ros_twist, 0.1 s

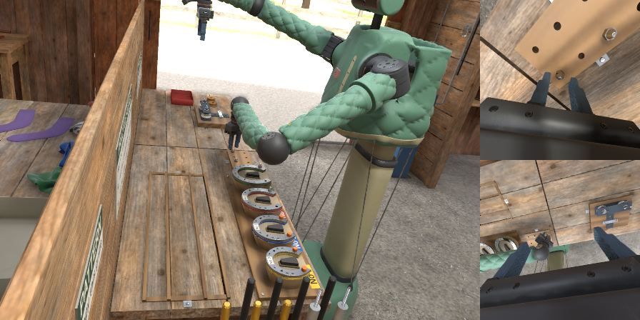R 755 -271 1370, 0 0 -100, 0 -100 0, 110. L 561 -124 891, 0 0 -100, 84 55 0, 32. Base. Camera 977 1531 1664, -24 -86 -44, -97 19 15

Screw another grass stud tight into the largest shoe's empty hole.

right_twist: {linear: {x: 0.000, y: 0.000, z: 0.000}, angular: {x: 0.00, y: 0.00, z: 0.00}}
right_gripper: {position: 0.110}
left_twist: {linear: {x: -0.001, y: -0.001, z: -0.071}, angular: {x: 0.00, y: 0.00, z: 0.08}}
left_gripper: {position: 0.032}
cmd_vel: {linear: {x: 0.000, y: 0.000}, angular: {z: 0.00}}
